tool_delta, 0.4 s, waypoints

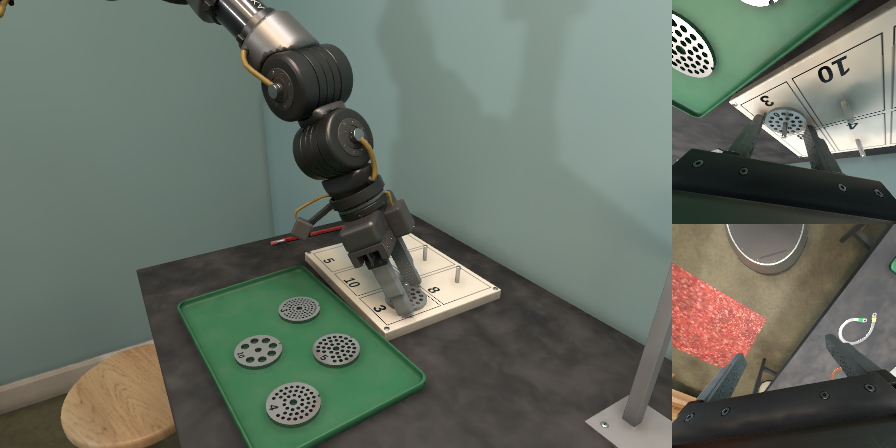R -96 137 -33, 0 100 0, 30 0 95, 110. L 83 325 501, 43 89 -13, 30 0 95, 57. Camera 356, -1 42 91, 100 3 0

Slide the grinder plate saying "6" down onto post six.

R500500500 L498501497500500500486
